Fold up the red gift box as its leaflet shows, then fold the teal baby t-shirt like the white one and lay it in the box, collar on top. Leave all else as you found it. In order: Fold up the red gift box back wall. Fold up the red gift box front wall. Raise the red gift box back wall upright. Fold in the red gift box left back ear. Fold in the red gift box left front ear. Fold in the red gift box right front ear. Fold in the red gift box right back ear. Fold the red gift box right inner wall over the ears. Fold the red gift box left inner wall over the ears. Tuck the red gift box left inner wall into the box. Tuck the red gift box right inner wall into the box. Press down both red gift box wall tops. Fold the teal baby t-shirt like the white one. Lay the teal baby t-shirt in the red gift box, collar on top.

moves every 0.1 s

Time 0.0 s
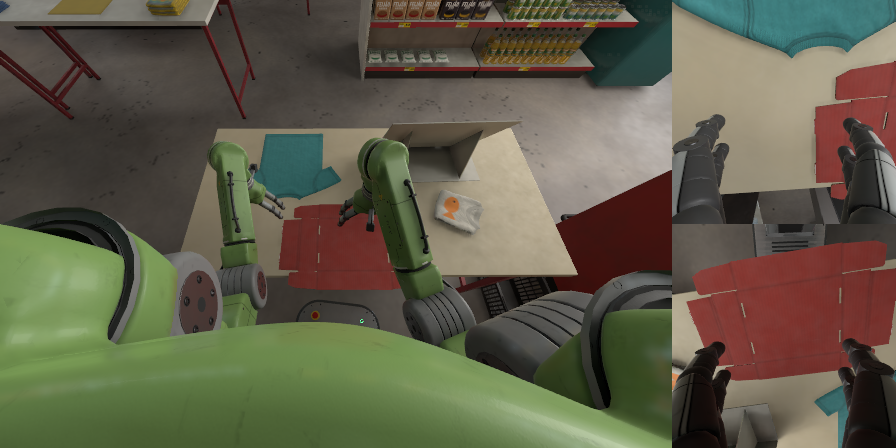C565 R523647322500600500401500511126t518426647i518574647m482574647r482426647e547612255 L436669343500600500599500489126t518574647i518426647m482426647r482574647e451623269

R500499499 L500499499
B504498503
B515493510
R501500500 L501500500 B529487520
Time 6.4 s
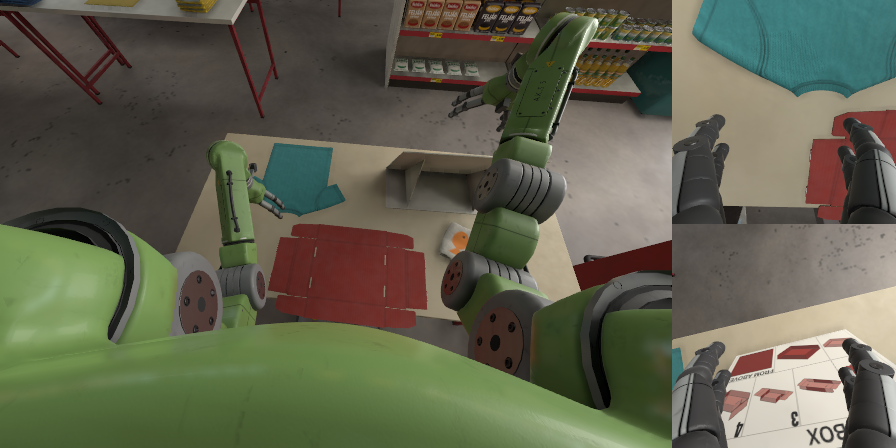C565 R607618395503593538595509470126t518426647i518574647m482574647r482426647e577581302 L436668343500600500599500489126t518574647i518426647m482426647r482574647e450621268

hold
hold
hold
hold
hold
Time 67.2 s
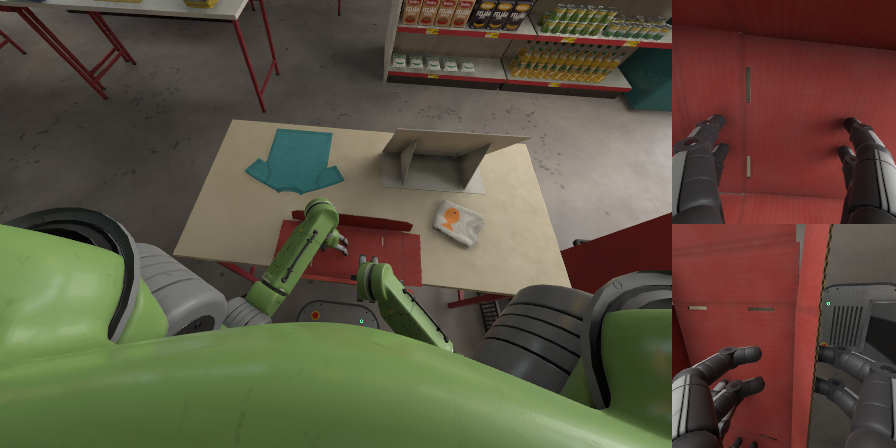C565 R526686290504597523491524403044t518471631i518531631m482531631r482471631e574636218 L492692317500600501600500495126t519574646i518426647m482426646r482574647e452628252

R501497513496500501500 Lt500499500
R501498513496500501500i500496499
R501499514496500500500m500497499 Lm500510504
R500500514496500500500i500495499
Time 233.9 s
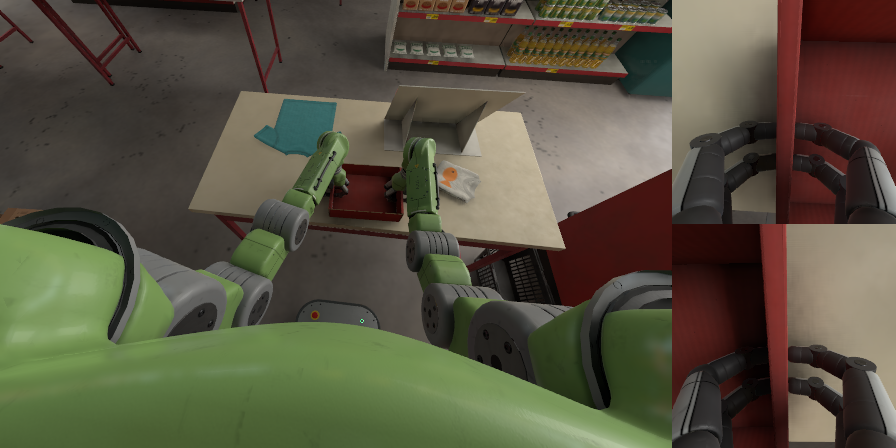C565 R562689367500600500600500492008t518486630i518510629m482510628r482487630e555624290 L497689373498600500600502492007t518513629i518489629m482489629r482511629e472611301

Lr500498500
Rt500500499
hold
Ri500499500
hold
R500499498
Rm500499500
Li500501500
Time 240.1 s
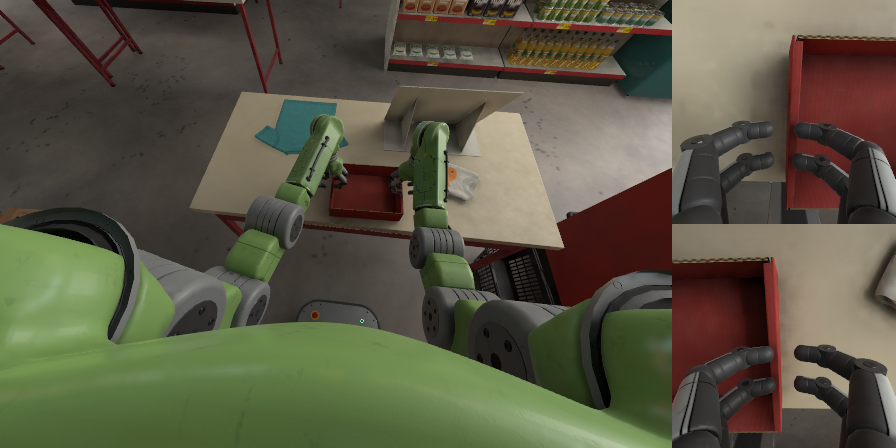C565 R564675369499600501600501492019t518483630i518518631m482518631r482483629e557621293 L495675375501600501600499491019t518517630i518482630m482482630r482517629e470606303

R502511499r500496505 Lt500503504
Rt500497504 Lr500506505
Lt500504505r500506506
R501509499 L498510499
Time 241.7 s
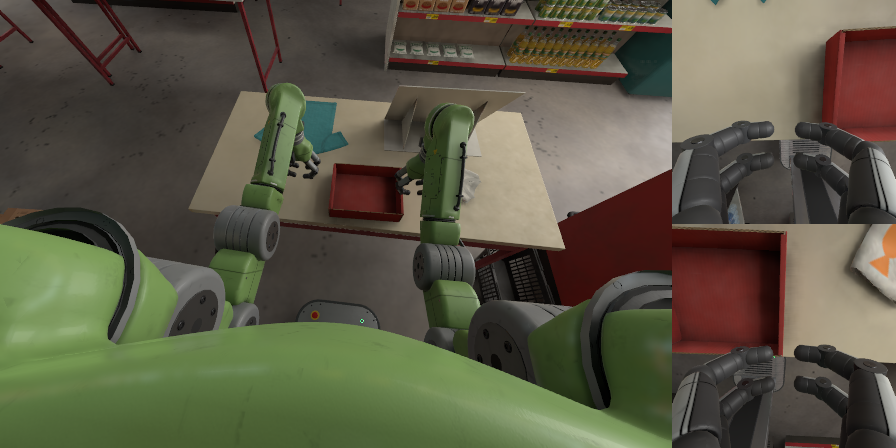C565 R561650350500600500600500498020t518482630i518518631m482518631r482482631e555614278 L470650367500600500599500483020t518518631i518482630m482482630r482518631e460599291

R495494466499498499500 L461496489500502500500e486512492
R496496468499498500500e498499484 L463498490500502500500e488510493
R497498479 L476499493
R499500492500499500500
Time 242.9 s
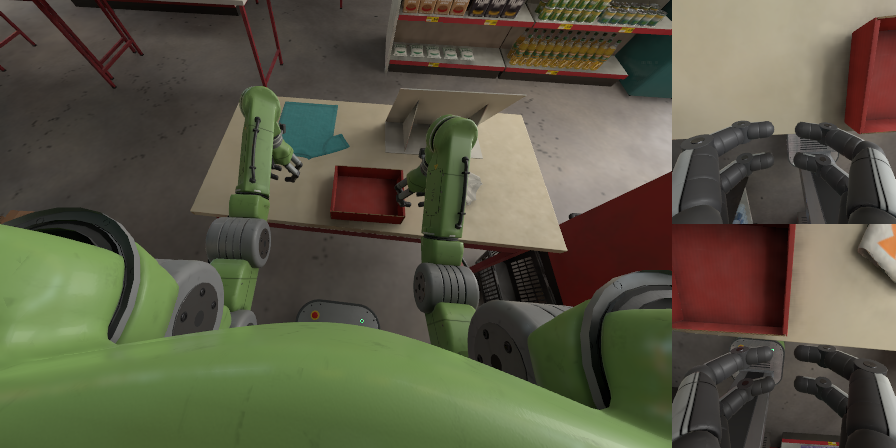C565 R559649341500600500600500500020t518482630i518518631m482518631r482482631e554614269 L458649365500600501598500481020t518518631i518482630m482482630r482518631e455603289

B533528500
L496503504 B540533501
B545538501
B550542501
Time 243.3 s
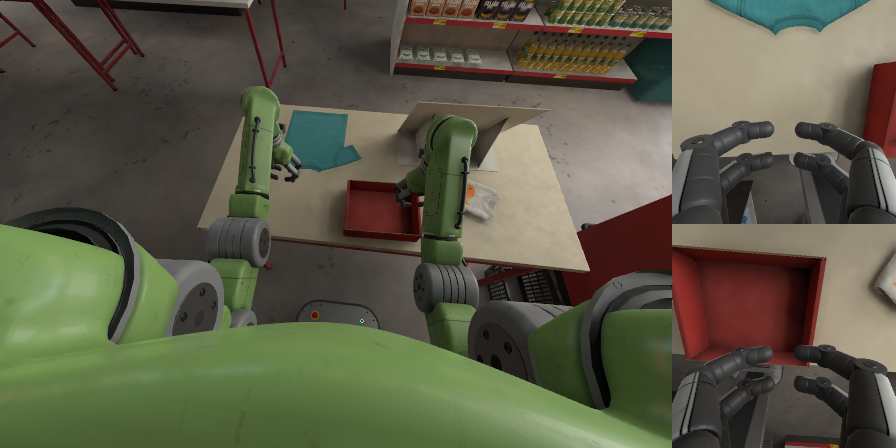C565 R560649340500600500600500501020t518482630i518518631m482518631r482482631e556614266 L458650364500600500598500481020t518518631i518482630m482482630r482518631e457603286

B552544500
B554545501
B554546501
B554545501
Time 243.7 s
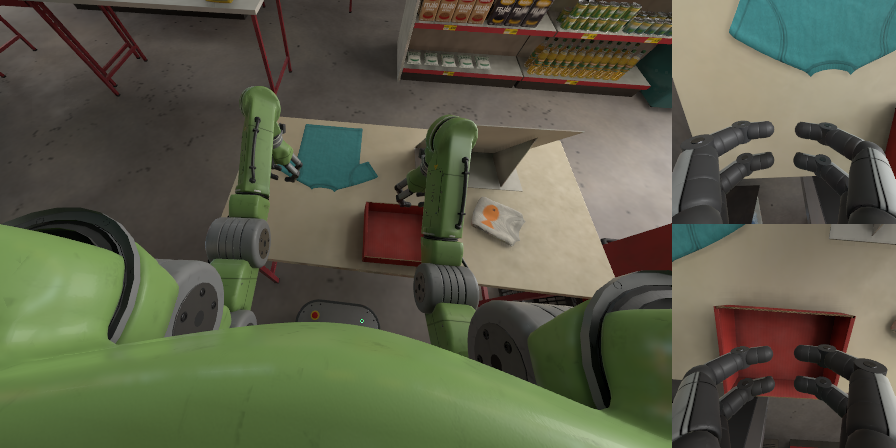C565 R560649340500600500600500500020t518482630i518518631m482518631r482482631e556614265 L458650364500600500598500481020t518518631i518482630m482482630r482518631e457603285

B551543500
B547539500
B541534501
B535529501
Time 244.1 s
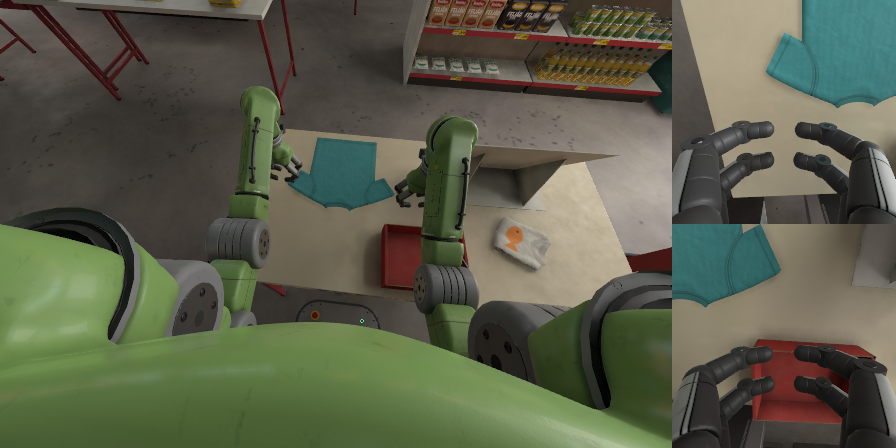C565 R560649339500600499600500500020t518482630i518518631m482518631r482482631e556614264 L458650363501600500598499481020t518518631i518482630m482482630r482518631e457603285

B527523501
B519516500
B510509500
B506503500
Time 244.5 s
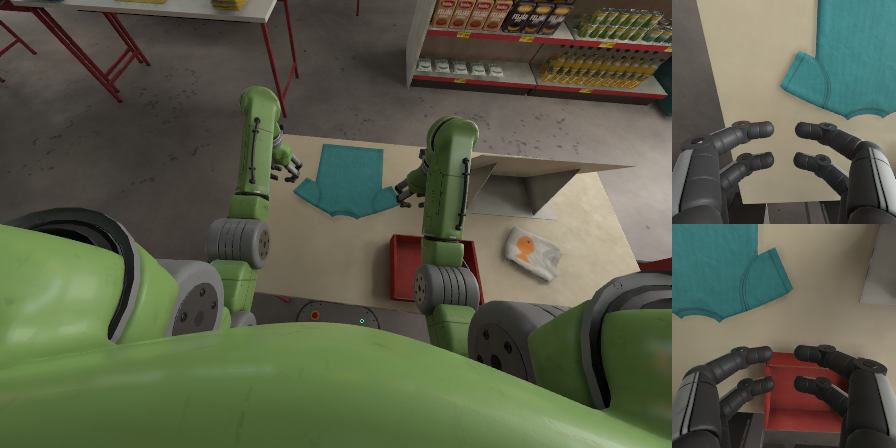C565 R560649339500600499600500500020t518482630i518518631m482518631r482482631e555614266 L459650363501600500598499481020t518518631i518482630m482482630r482518631e456603286

B510501500
B521501500
B532503500
B542503500
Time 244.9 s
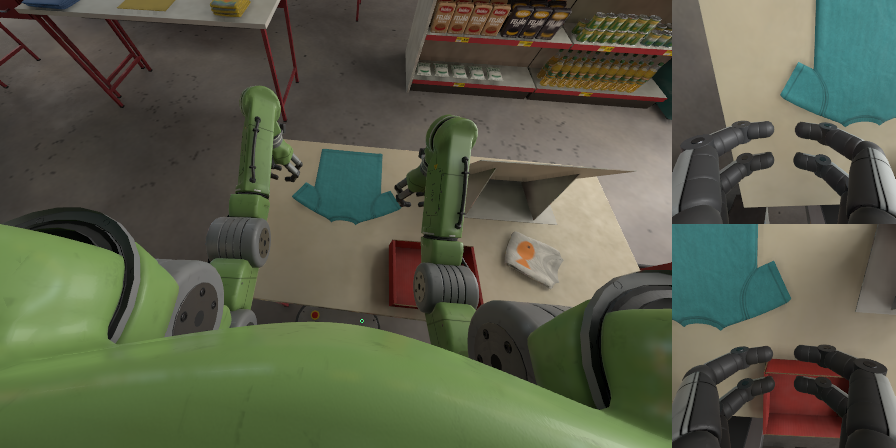C565 R560649341500600500600500501020t518482630i518518631m482518631r482482631e553614269 L458649365500600501598500481020t518518631i518482630m482482630r482518631e454603289

B549504500
B553504500
B553505500
B551504500
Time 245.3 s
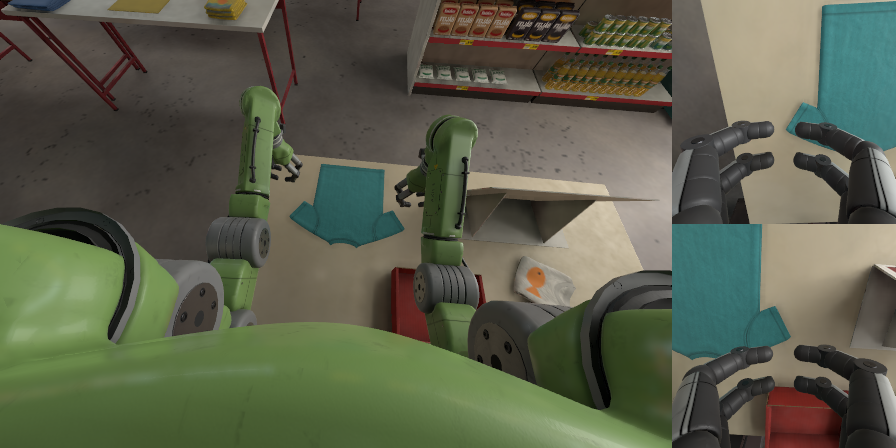C565 R560649339500600499600500500020t518482630i518518631m482518631r482482631e554614265 L458650363500600500598500481020t518518631i518482630m482482630r482518631e455603285

B546504499
B540503500
B530503500
B520501500
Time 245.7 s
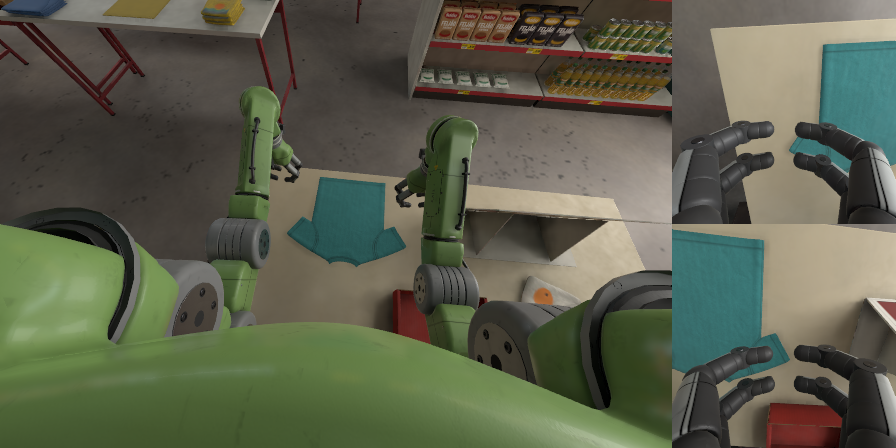C565 R560649339500600499600500500020t518482630i518518631m482518631r482482631e554614265 L458650363500600500598500481020t518518631i518482630m482482630r482518631e455603285

hold
hold
hold
hold
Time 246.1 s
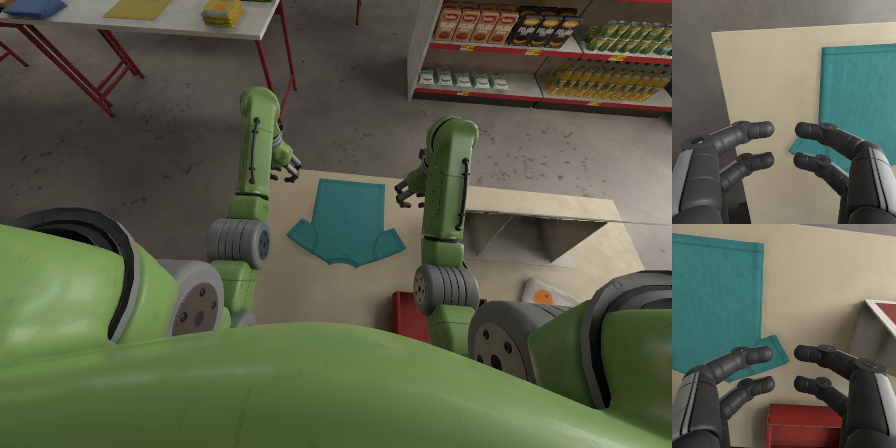C565 R560649340500600500600500500020t518482630i518518631m482518631r482482631e554614268 L458649363500600500598500481020t518518631i518482630m482482630r482518631e455603288

hold
hold
hold
hold
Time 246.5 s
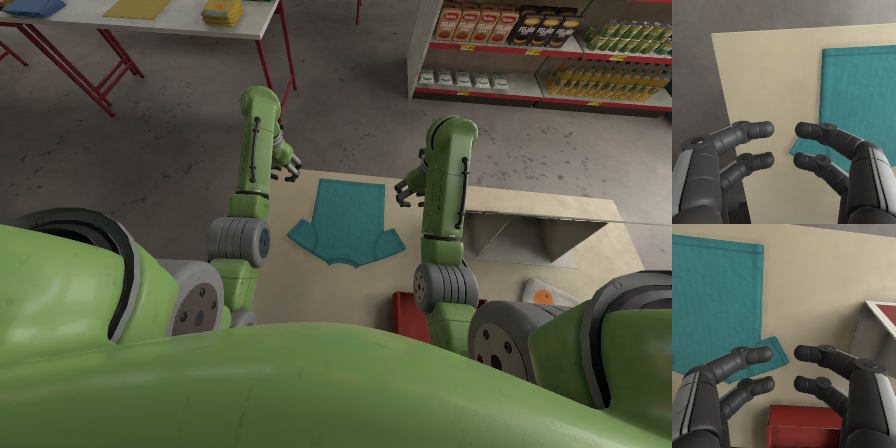C565 R560649340500600499600500500020t518482630i518518631m482518631r482482631e554614267 L458650364500600500598500481020t518518631i518482630m482482630r482518631e455603287

hold
hold
hold
Lt500502502i500498502m500498502r500502502
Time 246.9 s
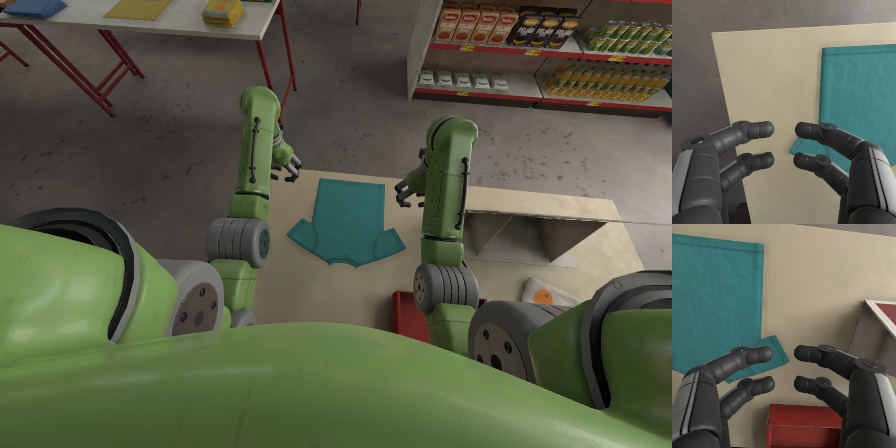C565 R560649340500600500600500500020t518482630i518518631m482518631r482482631e554614268 L458650364500600500598500481020t518518631i518482630m482482630r482518631e455603288

Lt500513511i500486512m500486512r500513511
Lt500531517i500466518m500466518r500534518
Lt500547513i500457514m500457514r500543514
Lt500540505i500462505m500462505r500538505
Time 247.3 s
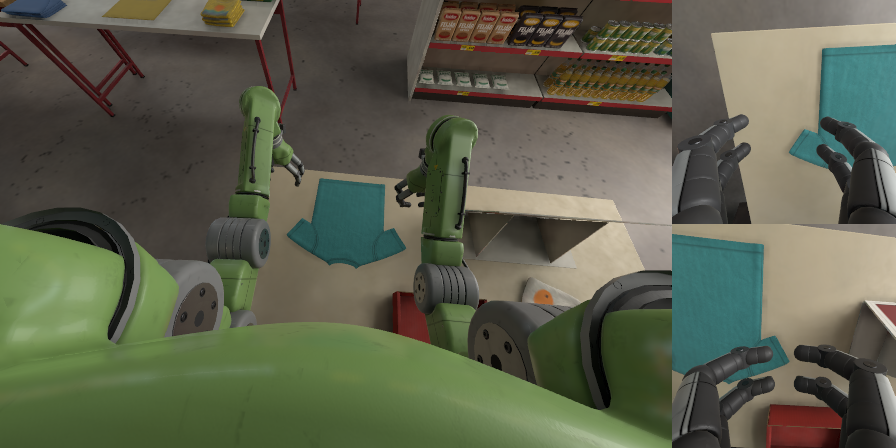C565 R560649340500600500600500500020t518482630i518518631m482518631r482482631e554614268 L458650364500600500598500481096t518557649i518445649m482445649r482555649e455603288

Lt500524499i500476499m500475499r500525498
Lt500510498i500487498m500487498
hold
Li500497499m500498499
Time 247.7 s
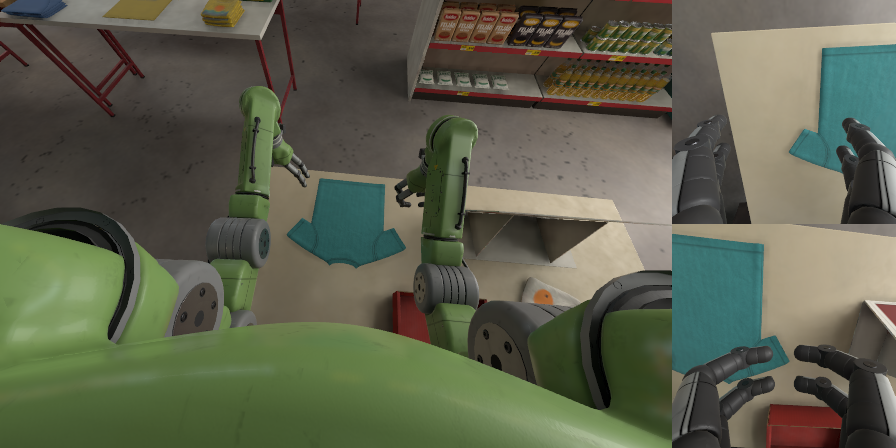C565 R560649340500600500600500500020t518482630i518518631m482518631r482482631e554614268 L458650364500600500598500481126t518573647i518427647m482427647r482573647e455603288

Lr500501500
Rt500498502i500502502m500502502r500498502 Lr500501500
Rt500487511i500514511m500514511r500486511
Rt500469517i500534517m500534517r500466517
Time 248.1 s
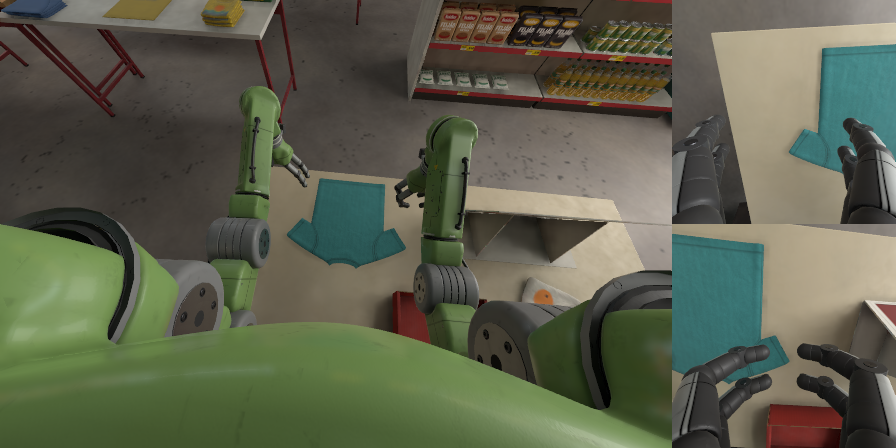C565 R560649340500600500600500500036t518474638i518526638m482526638r482474638e554614268 L458650364500600500598500481126t518574646i518426647m482426647r482574647e455603288

Rt500455514i500543514m500543514r500457514
Rt500463505i500538505m500538505r500463505
Rt500477499i500524499m500523499r500476498
Rt500488498i500513498m500513498r500487498
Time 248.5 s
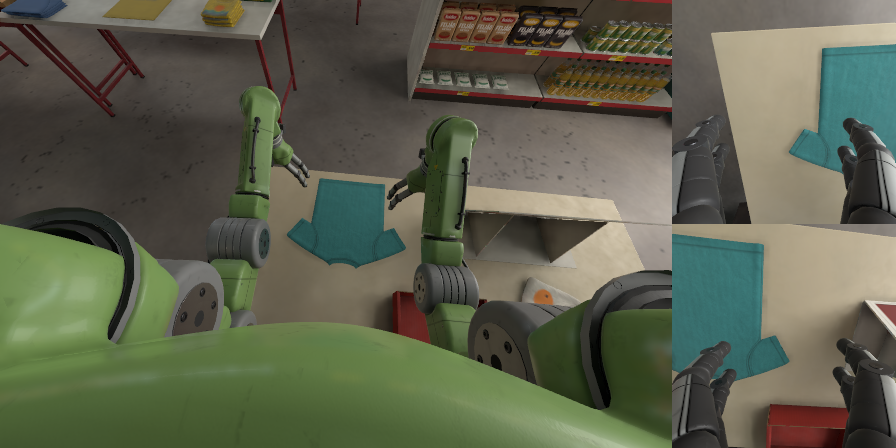C565 R560649340500600500600500500123t518431647i518570648m482569647r482431648e554614268 L458650364500600500598500481126t518574646i518426647m482426647r482574647e455603288

Rm500507499
hold
hold
R500502499 L500501499
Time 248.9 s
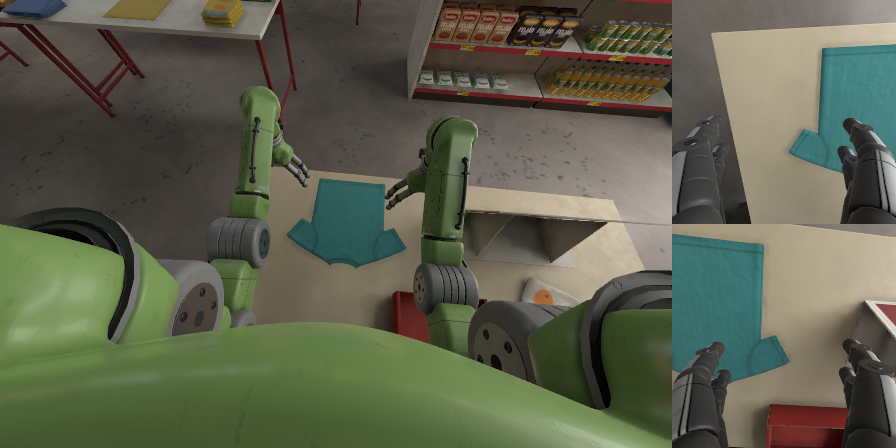C565 R560649340500600500600500500126t518426647i518574647m482574647r482426647e554614268 L458650364500600500598500481126t518574646i518426647m482426647r482574647e455603288

R500508499e500509501 L500508499e500508501
R500516499e500517501 L500517499e500517501
R500524499e500524501 L500525499e500524501
R500526499e500526501 L500526499e500525501
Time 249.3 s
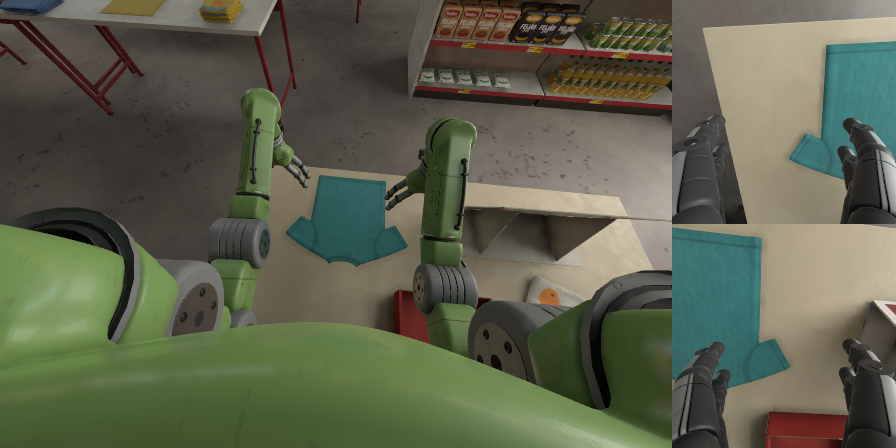C565 R560650340500600499600500501126t518426647i518574647m482574647r482426647e554614268 L458651364500600500598500481126t518574646i518426647m482426646r482574647e455602288

R500526499e500526501 L500525499e500525501
R500524499e500524501 L500523499e500524501
R500519499e500521501 L500519499e500522501
R500511499e500514501 L500511499e501516502
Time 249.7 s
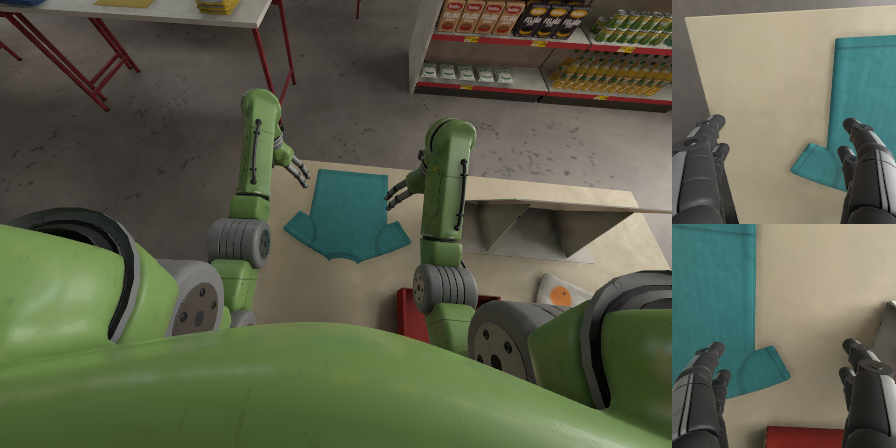C565 R560650340500600500600500501126t518426647i518574647m482574647r482426647e554614268 L458651364500600500598500481126t518574646i518426647m482426646r482574647e455603288

Le500508502
hold
hold
hold
L500500499
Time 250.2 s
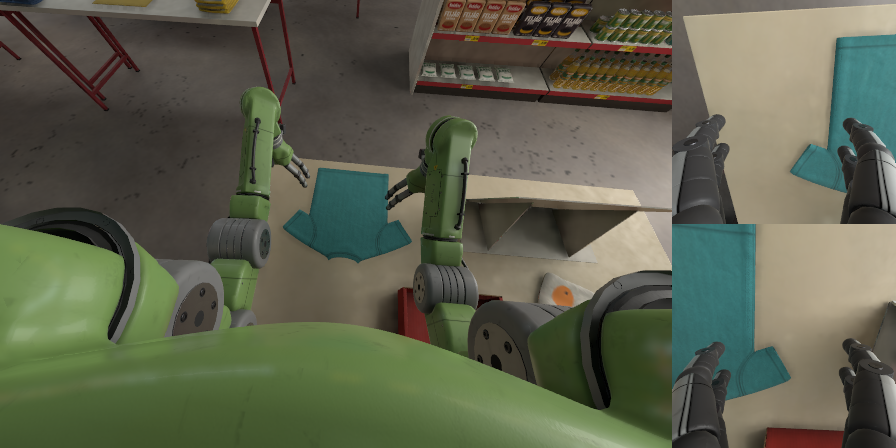C565 R560650340500600500600500500126t518426647i518574647m482574647r482426647e554615268 L458650364500600500598500481126t518574646i518426647m482426646r482574647e455604288

R499501498500499500500t500506500i500495500m500494500r500505500 L505500501t500494500i500506500m500506500r500494500
R499502496500498500500t500512500i500489500m500489500r500511500 L514500503t500488500i500511500m500511500r500489500
R498504494500497500500t500512500i500489500m500489500r500510500 L521500506500499500500t500488500i500512500m500512500r500489500
R498504494500497500500t500509499i500490499m500490499r500510499 L523499506t500491500i500511500m500511500r500489500
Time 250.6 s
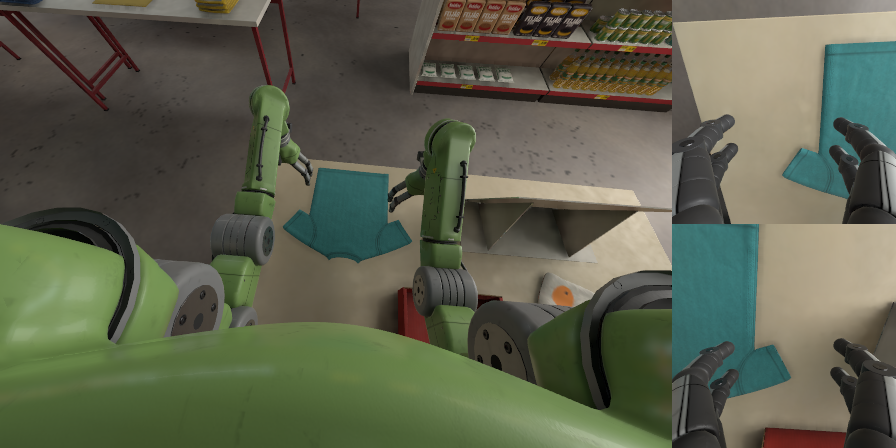C565 R559651338500600500600500504108t518438647i518563647m482563647r482437647e554615267 L464651366500600500598500482108t518562647i518438647m482438647r482563647e457603290

R498503494500497500500t500506499i500490499m500489499r500510499 L523499506t500494500i500511500m500511500r500489500
R498503494500497500500t500505500i500489500m500489500r500510500 L522499506500499500500t500495500i500511500m500511500r500489500
R498503494500497500500t500505500i500488500m500488500r500511500 L522499506t500495500i500511500m500511500r500489500
R497504495500497500500t500506500i500488500m500487500r500512500 L523500506t500494500i500511500m500511500r500489500
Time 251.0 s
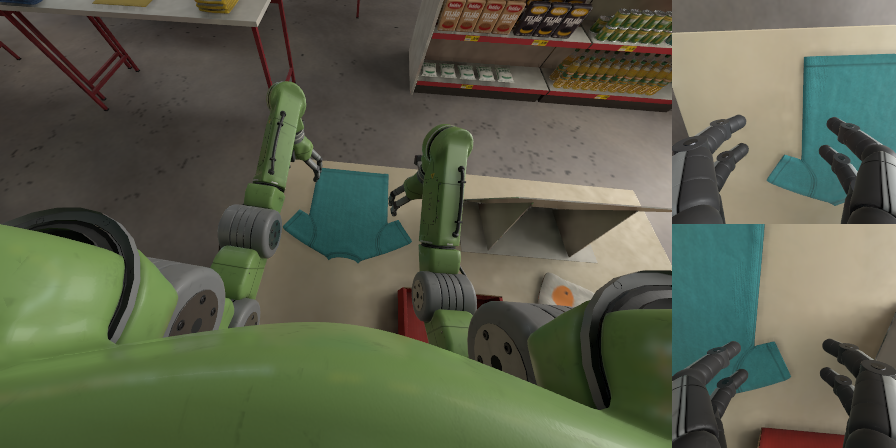C565 R558652336500600500600500508088t518445646i518549647m482549647r482450647e553617265 L473650368500600499598500483088t518555647i518451647m482451647r482549647e460602293

R497504495500497500500t500508500i500488500m500488500r500511500 L523500506501499500500t500493500i500512500m500512500r500489500
R498504494500497500500t500508500i500488500m500488500r500511500 L523500505t500492500i500512500m500512500r500489500
R498503494500497500500t500509500i500488500m500488500r500512500 L523499504t500491500i500512500m500512500r500488500
R498503494500497500500t500509500i500488500m500488500r500512500 L523499504t500491500i500512500m500512500r500488500
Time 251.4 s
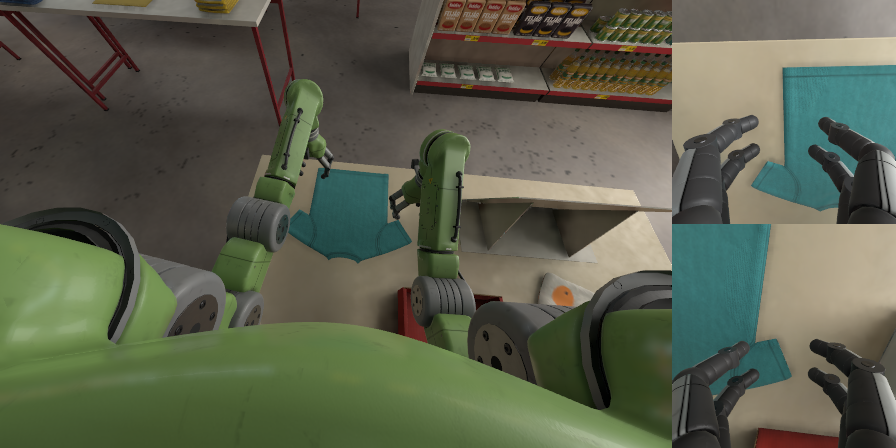C565 R557654334500600500599500512064t518456646i518535647m482534647r482464647e553618263 L483651371500600500599500484063t518544647i518465647m482465647r482536647e464600297

R497503494500497500500t500509500i500489500m500490500r500512500 L523499505500499500500t500491500i500512500m500512500r500488500
R497504494500497500500t500510500i500495500m500495500r500505500 L523500505t500490500i500505500m500505500r500494500
R497504494500497500500t500512500i500496500m500496500r500505500 L524499504t500488500i500506500m500506500r500494500
R498503495t500508501i500499500m500499500r500501500 L524500503501499499500t500488500m500503500r500496500
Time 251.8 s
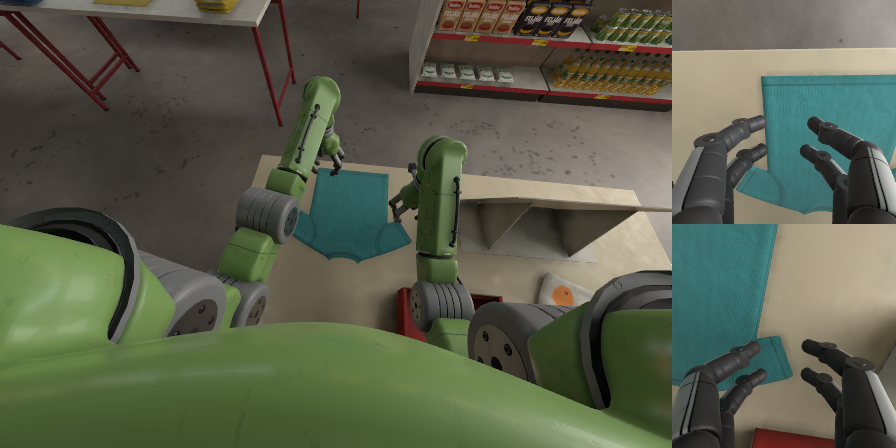C565 R556656332500600500599500516043t518469646i518527647m482527647r482472647e553619260 L493650373499600500599501484041t518531647i518474647m482474647r482527647e469598300

R498503494500497500500t500505499i500488497m500489497r500513497 L523499503t500498500i500506499m500506499r500494499
R497503494500497500500t500501500i500499500m500499500r500502500 L523499503t500490497i500517495m500517495r500482495e512499509
R497503494500497500500t500504499i500496499m500496499r500504499 L523499503500499500500t500498500i500501500m500501500r500498500
R497503495500497500500t500503500i500505501m500504501r500496501 L523501502t500491498i500508497m500508497r500491497
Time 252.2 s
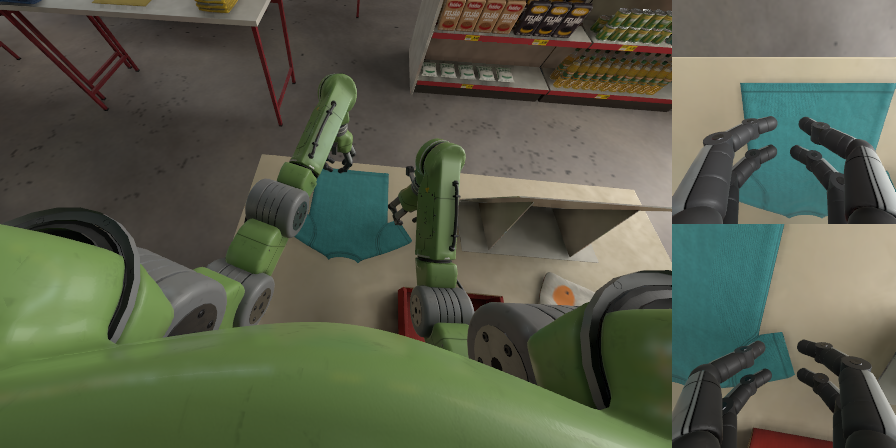C565 R555656330500600500598500520034t518473646i518523646m482523646r482477646e552619258 L502650375499600500599500486025t518524646i518483645m482483645r482517645e473596303

R498504494500497500500 L523501502t500501501i500491502m500491502r500509502
R498504494500497500500i500503501 L523503502t500501501
R497503494500497501500 L523503502r500508502
R497503494500497501500r500499500 L523504502i500497501m500497501
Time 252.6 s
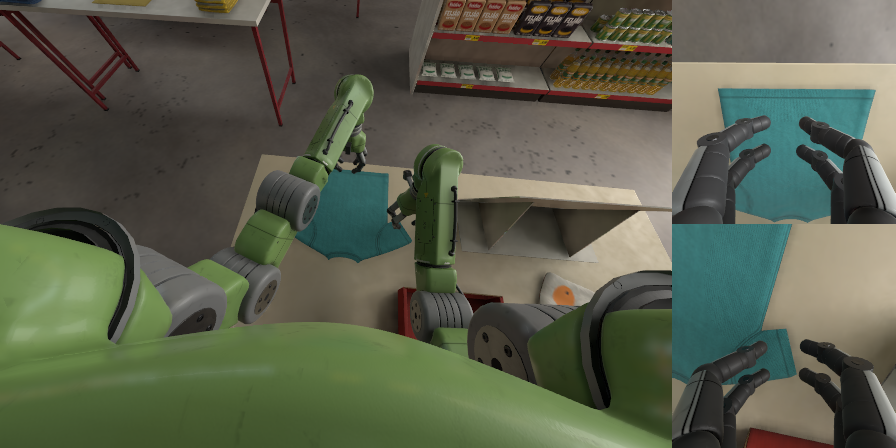C565 R554658328500600500597500525036t518474646i518526647m482525646r482475647e552620256 L512652376499600500599501486032t518524647i518477646m482476646r482523646e478594306

R498503494500497500500 L522505502501499500500
R497504495500497500500 L522506501
R497504495500497500500 L522507501500499499500
R497504494500497500500 L522507501
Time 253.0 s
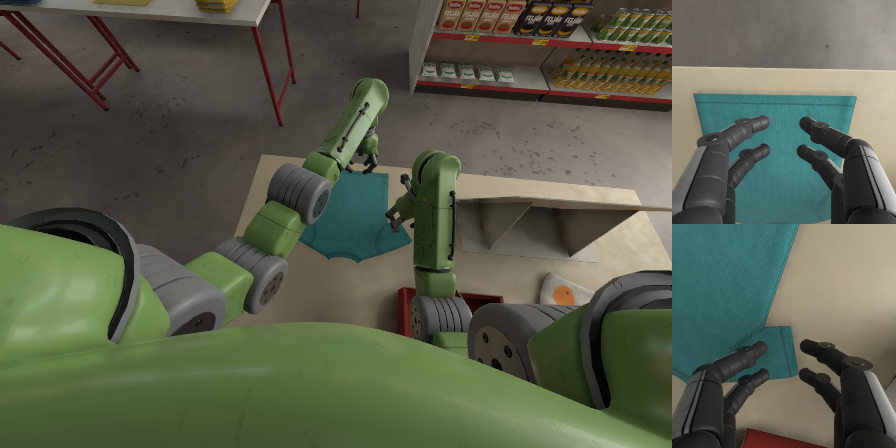C565 R554660327500600499596500529036t518474646i518526647m482525646r482474647e552621254 L521654377500600499599500487032t518524647i518476647m482476647r482524647e484592309

R497503494500497500500 L522507501
R497503494500497500500 L521508500
R497503494500497500500 L521508500
R497503494500497500500 L521509500501499500500
